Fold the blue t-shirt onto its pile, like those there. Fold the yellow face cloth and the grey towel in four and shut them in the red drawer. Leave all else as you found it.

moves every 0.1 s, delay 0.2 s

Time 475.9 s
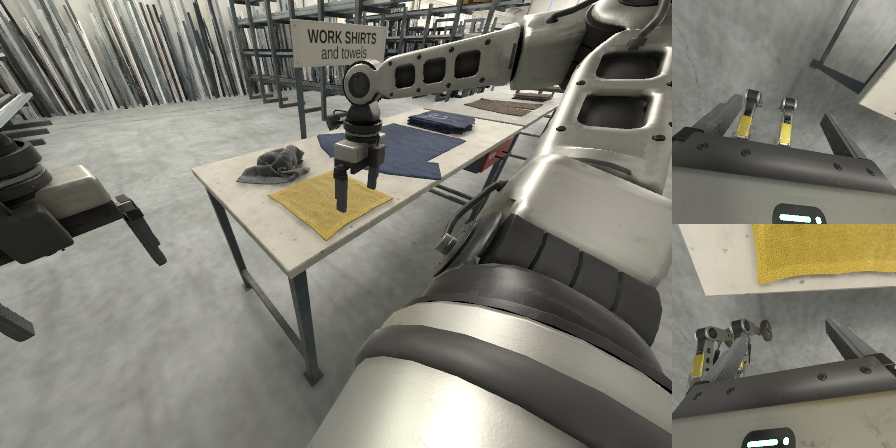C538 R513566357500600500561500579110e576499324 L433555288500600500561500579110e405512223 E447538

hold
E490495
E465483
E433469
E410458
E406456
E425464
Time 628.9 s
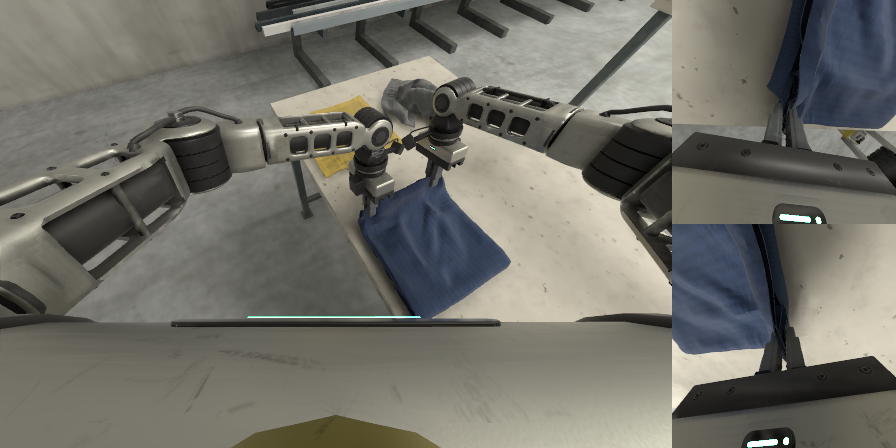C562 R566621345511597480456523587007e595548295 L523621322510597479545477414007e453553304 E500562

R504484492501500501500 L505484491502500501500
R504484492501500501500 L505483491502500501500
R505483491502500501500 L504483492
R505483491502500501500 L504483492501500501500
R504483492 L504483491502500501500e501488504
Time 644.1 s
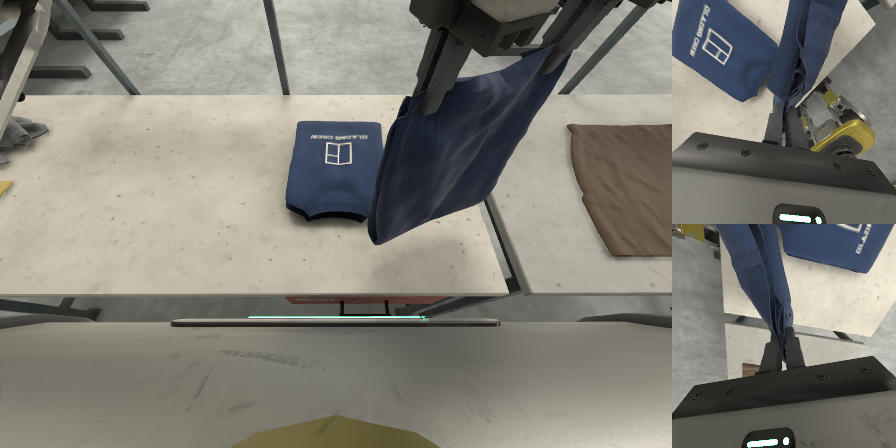C562 R569542333498600506459493591007e616512280 L525542313497600506541507409006e456500305 E500562

R488500513503502501500 L486500517504503502500
R489500514503502502500 L486500517503503502500
R489499514503503502500 L487499518503502501500
R488499514504503502500 L486499518503502501500
R487500514504502501500 L486500519503502501500
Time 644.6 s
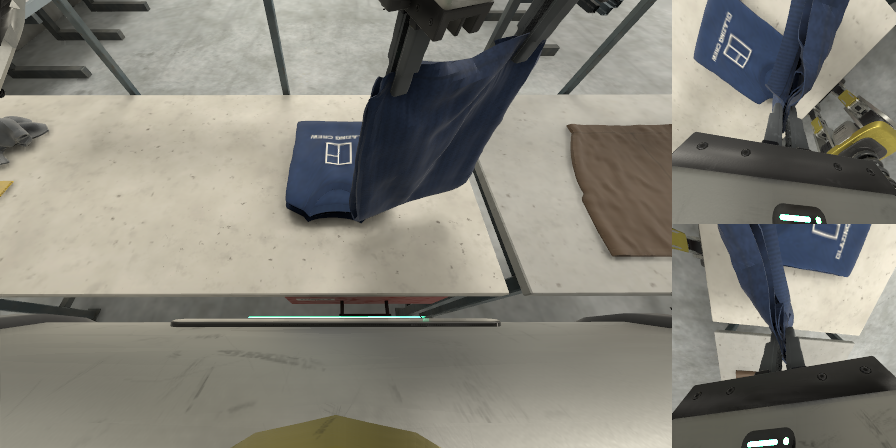C562 R563542341495599512463487592007e612511284 L518542322495599512537513408006e450501306 E500562

R488500514504502501500 L486500519504503502500
R487499515504503502500 L485500520505503502500e489497499
R487499516505504502500 L485499521505503502500e488495498
R485499517505504501500 L484499522505504501500e487498499
R485500517505504501500 L483499524505504501500
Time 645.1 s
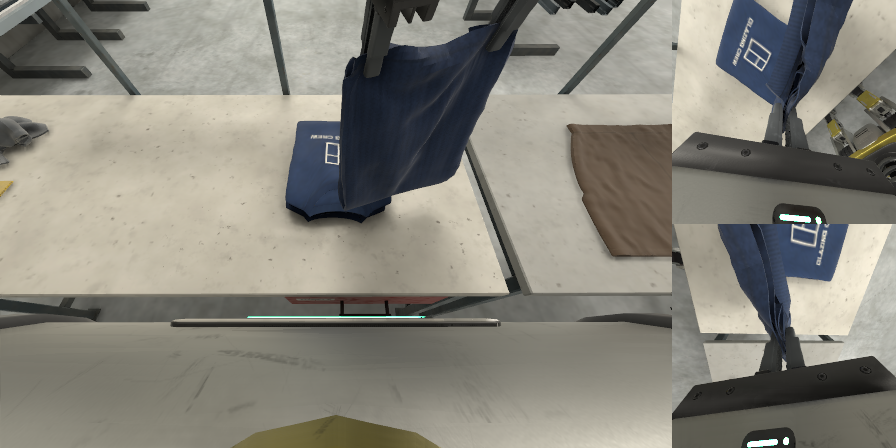C562 R556541348493598520468479592007e607511289 L510542333493598519532521408006e444500306 E500562

R484500518505504501500e489495508 L482500525505504501500
R485500519506504502500 L482500525506504501500
R484499519506504502500 L482500525506504501500
R484500518505504501500 L482500526505504502500
R484499519506504501500 L483500526505503502500
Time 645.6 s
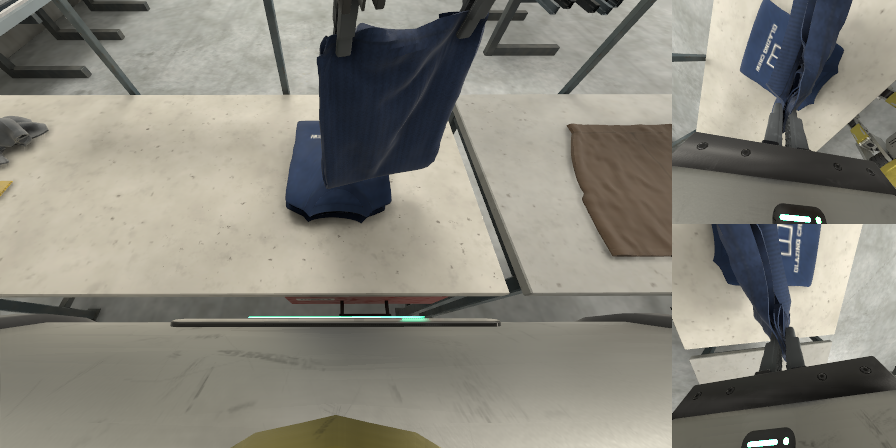C562 R547541358493595529475470592007e601510294 L501541346493595529525530408006e437501306 E500562

R485500519506504502500 L483500526505503501500
R485500519506504502500 L484500525506504501500
R486499519505504501500 L484500525506504502500
R487499518505504501500 L485499525506504502500
R488500518506504502500 L486499524505504501500
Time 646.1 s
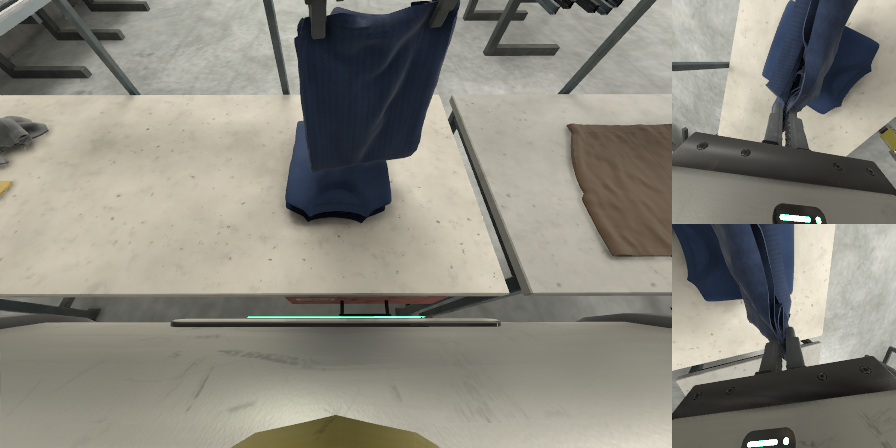C562 R539541368493592538482461590007e593510299 L492542359493592539517539410006e432503306 E500562

R489500517506504502500 L489500523505504501500e495500499
R491500517505504501500 L491500522505504501500
R492499516505503501500 L491499521505503501500
R493500516505503501500 L492500520505502501490
R493500515505502500500 L493500520505502500500
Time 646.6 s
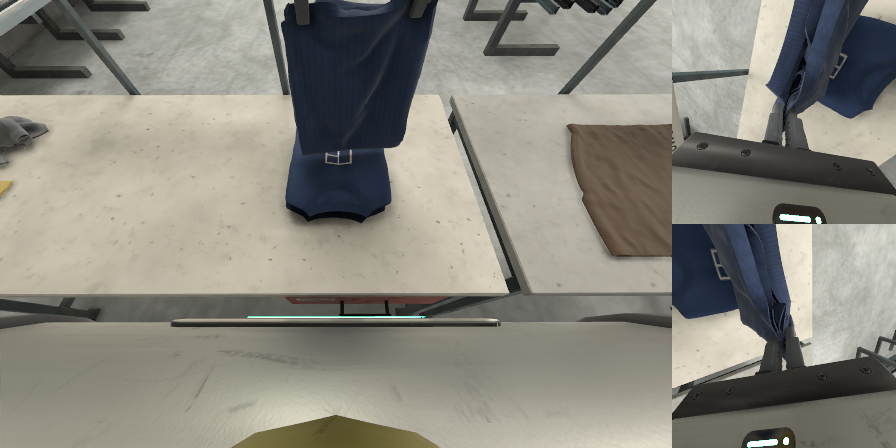C562 R534542378494588547489452587007e587510302 L486541372494588547510547413006e430504305 E500562

R493500516504502500500 L493500520505502500500
R493500516504502500500 L493500520504502500500
R494500516505502500500 L493500520504502500500
R495500515505502501500 L494500520505502501500
R495499515504503501500 L494500519505502501500
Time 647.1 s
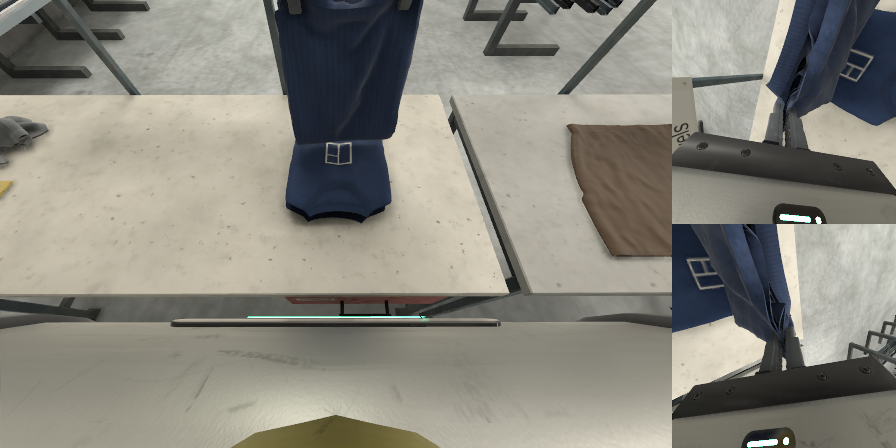C562 R530542386496584554492446584007e581511305 L482542383496584554507554416005e430506306 E500562

R495499514504503500500 L495500518505502500500
R494500514505502500500e490498503 L495500518505502500500
R495500513505502501500 L496500517504502500500
R497499513505502501500 L497500516504502501500
R498501512504502500500 L497500514505502501500
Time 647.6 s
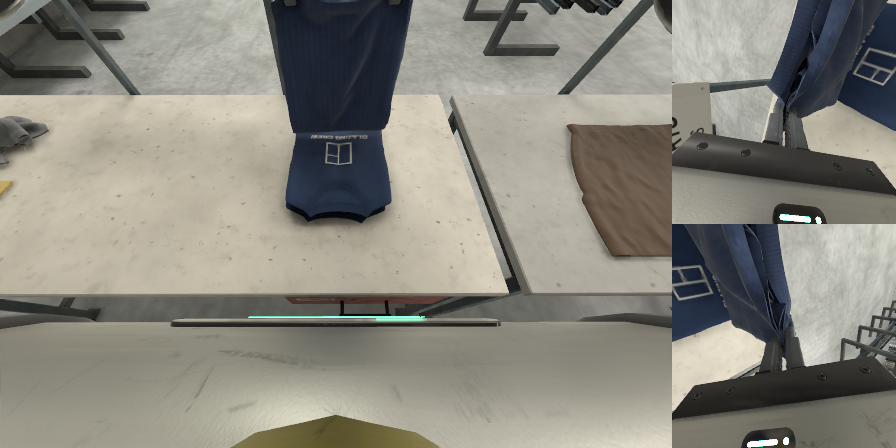C562 R527542394498579561497439579007e575511307 L479542393498579561504561421005e432509307 E500562

R497501511504502500500 L497500513505502500500
R498500510505502500500 L497500511504502500500
R499500508505502501500 L499500510504502500500
R500501507 L500501508504502500500
R500501507502501500500 L500502507
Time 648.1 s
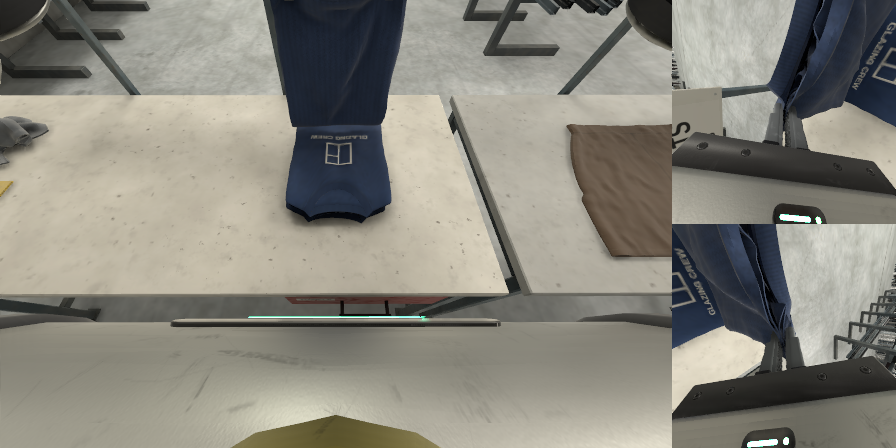C562 R526542399499575567499433575007e572512308 L478542399499575566501566425005e433511308 E500562

R500502506502500500500 L499502507502500500500
R501502506502500500500 L500502506
R501503506502500500500 L501502505502500501500
R499503505502500500500 L501503505
R499503504 L500503505502500500500
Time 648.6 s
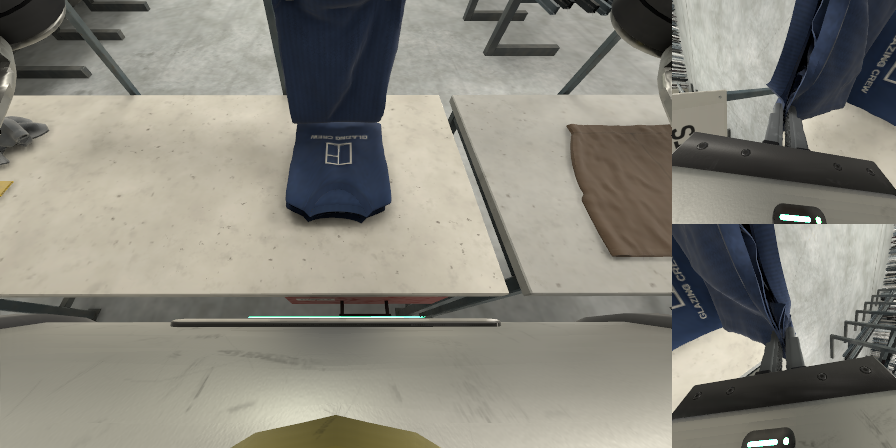C562 R526544403500573569500431573007e570514308 L478544403500573569500569427005e434512308 E500562

R500502504502500500500 L499503504
R500503503 L500504502502500500500
R500504502502500500500 L500504501
L500502501
hold
